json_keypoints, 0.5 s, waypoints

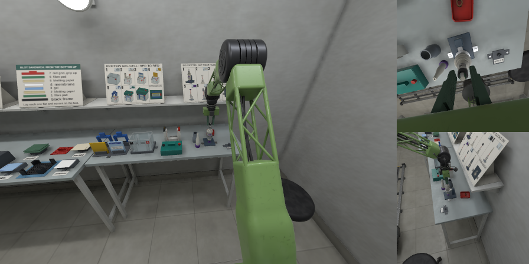R 908 0 973, 0 0 -100, 0 -100 0, 29. Base. Camera 29 185 1447, 85 -9 -52, -11 -99 0
{"arm": {"points": [908.7, 0.4, 1093.3, 908.4, 24.7, 973.3, 908.2, -24.0, 973.3]}, "base": [0.0, 0.0, 0.000]}

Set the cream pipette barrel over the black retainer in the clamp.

{"arm": {"points": [905.4, 3.7, 1115.3, 907.4, 37.1, 995.3, 907.8, -29.3, 995.2]}, "base": [-0.1, 0.0, 0.000]}
